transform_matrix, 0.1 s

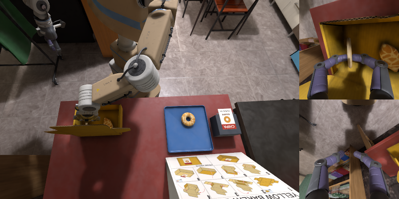R 392 -112 188, 26 0 -97, 0 100 0, 23, tips 0 -20 146, 0 19 146. L 525 246 67, 26 -26 -93, -66 65 -37, 6, tips 0 13 130, 0 -10 130. Base. Camera 450 579 800, -30 -22 -93, -68 73 5
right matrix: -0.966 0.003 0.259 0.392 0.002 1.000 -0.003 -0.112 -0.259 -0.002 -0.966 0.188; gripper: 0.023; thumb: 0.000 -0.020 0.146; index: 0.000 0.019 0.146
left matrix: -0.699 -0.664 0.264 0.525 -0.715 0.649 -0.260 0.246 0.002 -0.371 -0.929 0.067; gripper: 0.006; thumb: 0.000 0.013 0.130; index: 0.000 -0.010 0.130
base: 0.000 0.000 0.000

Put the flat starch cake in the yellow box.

right index: 0.000 0.020 0.146
left matrix: -0.698 -0.664 0.267 0.524 -0.716 0.648 -0.260 0.246 -0.001 -0.372 -0.928 0.059; gripper: 0.000; thumb: 0.000 0.011 0.129; index: 0.000 -0.006 0.128
